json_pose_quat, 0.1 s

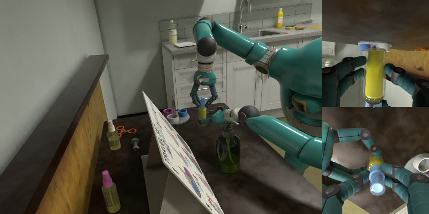R 420 -283 142, 1 -12 -99, 46 -88 11, 15, tips 0 -16 145, 12 16 146, -12 16 146. L 420 -284 75, 4 -94 -35, 100 5 0, 28, tips 0 23 144, 12 -22 146, -12 -23 146. Base. Camera 1008 403 527, -45 -80 -39, -84 53 -11
{"right": {"position": [0.420, -0.283, 0.142], "rotation": [0.058, 0.969, 0.238, -0.009], "gripper": 0.015, "thumb": [0.000, -0.016, 0.145], "index": [0.012, 0.016, 0.146], "middle": [-0.012, 0.016, 0.146]}, "left": {"position": [0.420, -0.284, 0.075], "rotation": [0.411, 0.567, 0.596, -0.394], "gripper": 0.028, "thumb": [0.000, 0.023, 0.144], "index": [0.012, -0.022, 0.146], "middle": [-0.012, -0.023, 0.146]}, "base": [0.000, 0.000, 0.000]}

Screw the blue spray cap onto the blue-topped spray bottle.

{"right": {"rotation": [0.055, 0.998, 0.008, 0.005], "gripper": 0.000, "thumb": [0.000, 0.007, 0.133], "index": [0.012, -0.002, 0.138], "middle": [-0.012, -0.002, 0.138]}, "left": {"position": [0.420, -0.283, 0.075], "rotation": [0.412, 0.567, 0.595, -0.393], "gripper": 0.013, "thumb": [0.000, -0.008, 0.129], "index": [0.012, 0.003, 0.136], "middle": [-0.012, 0.003, 0.136]}}
